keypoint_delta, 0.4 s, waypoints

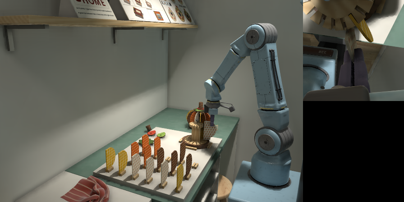R 304 450 1240, 0 100 0, 9 0 100, 2. Base. Camera 581, 0 26 97, 100 0 0

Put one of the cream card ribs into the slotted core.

R493500500501500504500500495 B500500500
